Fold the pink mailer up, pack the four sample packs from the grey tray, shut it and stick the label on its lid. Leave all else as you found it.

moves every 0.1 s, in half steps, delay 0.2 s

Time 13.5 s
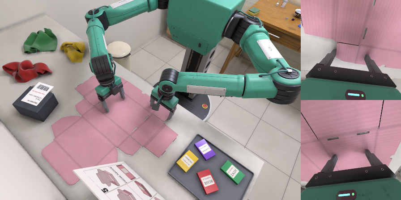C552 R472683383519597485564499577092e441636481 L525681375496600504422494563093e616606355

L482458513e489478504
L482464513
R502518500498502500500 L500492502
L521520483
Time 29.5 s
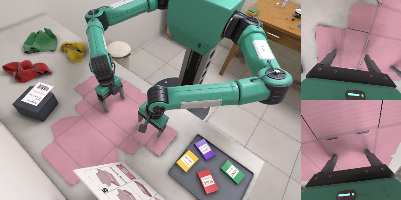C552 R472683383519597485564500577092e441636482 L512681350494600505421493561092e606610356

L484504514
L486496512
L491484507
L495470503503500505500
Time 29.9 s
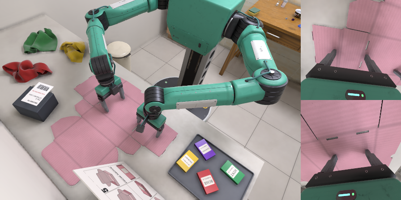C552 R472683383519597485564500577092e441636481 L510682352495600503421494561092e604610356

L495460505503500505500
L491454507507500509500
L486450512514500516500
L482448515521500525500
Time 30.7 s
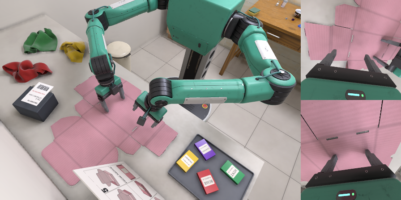C552 R472683383519597485564500577092e441636482 L504663356472594522426465558092e613611354

L526450472483500479500e485446508
L517464452476500470500
L496482435478500470500
L474498427483500475500
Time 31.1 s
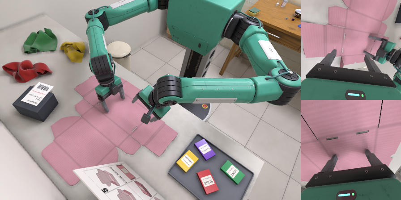C552 R472683383519597485564500577092e441636481 L505652354472594521427465558092e611604356

L460506427487500482500
L454518430486500486500
L454526439488500486500
L466536459490500488500
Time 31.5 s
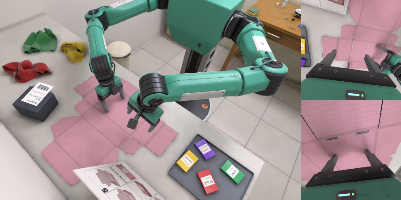C552 R472683383519597485564500577092e441636482 L499652338487599510422484561092e593602360

L479540479
L493528491496500497500
hold
L500502500498500500500
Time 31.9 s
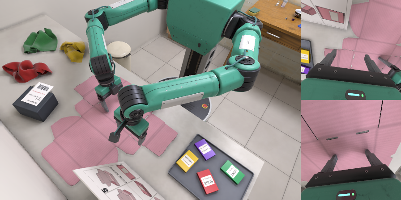C552 R472683383519597485564500577092e441636482 L492659331494600505422492561092e582606364

hold
hold
hold
hold
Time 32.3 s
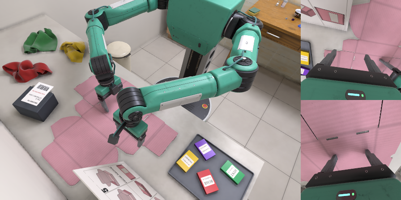C552 R472683383519597485564500577092e441636482 L492660331494600504422493562092e582606364

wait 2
L551502514
L601502527
L623498528e637480464
L617498529
L597500527
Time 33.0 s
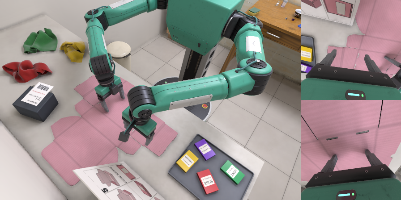C552 R472683383519597485564500577092e441636482 L506660334494600503422493562092e603603357

L574502521
L541498512
L514498504
hold
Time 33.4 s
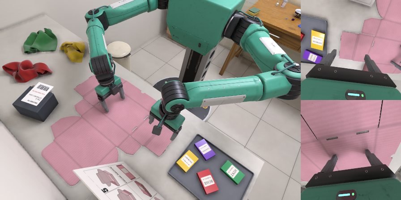C552 R472683383519597485564500577092e441636482 L525660339494600503422493562092e620602355

hold
L500532502
L500566502
L500578500
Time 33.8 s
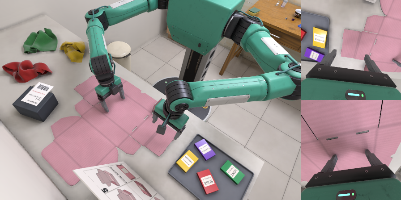C552 R472683383519597485564500577092e441636481 L526661339494600504422493562092e620603355

L498572500
L498556502e490520499
L498538502
L500526502
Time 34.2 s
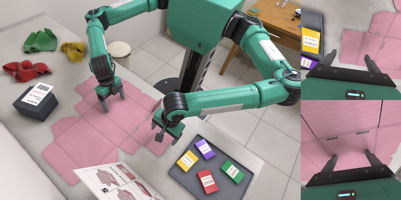C552 R472683383519597485564500577092e441636482 L526677339495600504422493562092e619610354

L500524500
L500514500
hold
hold
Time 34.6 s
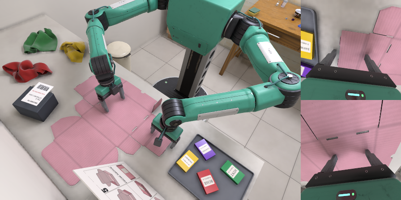C552 R472683383519597485564500577092e441637481 L526682340495600504421493562092e619611354

L495504503
L489500508
L482500513
L482500513
